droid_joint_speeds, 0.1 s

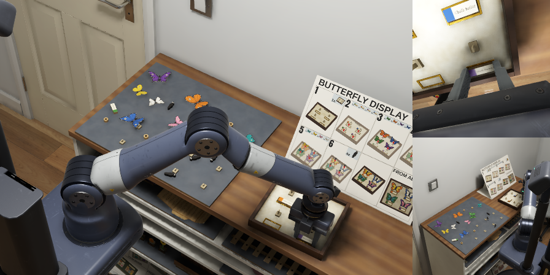R joints 58 61 56 0 64 -61, 372 -502 35, 0 0 -100, 6 -100 0, 43. Torso joints 527. Base. Camera -619 -777 1443, 59 37 -72, 55 -83 3

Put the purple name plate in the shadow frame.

[0.00, 0.00, -0.02, -0.01, 0.03, 0.01, 0.47, 0.000, 0.000, 0.000, 0.00]
